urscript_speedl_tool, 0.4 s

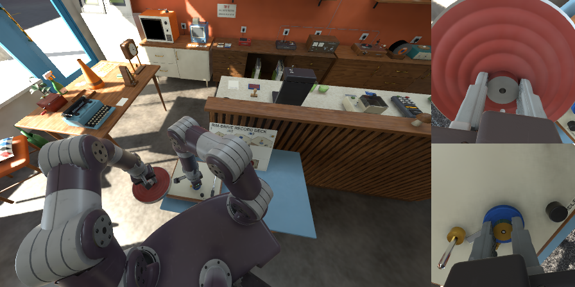R -115 837 302, 1 100 0, 50 -1 -87, 22. L -344 738 279, 0 100 0, 87 0 49, 38. Base. Camera 930, 0 81 58, 100 0 0

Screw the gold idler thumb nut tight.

speedl(in_tool([0.000, 0.000, 0.000, 0.00, 0.00, 0.31]), a=5) # right
rq_move(212) # right
speedl(in_tool([0.000, 0.000, 0.000, 0.00, 0.00, 0.00]), a=5) # left
rq_move(181) # left
set_base([0.000, 0.000, 0.000])
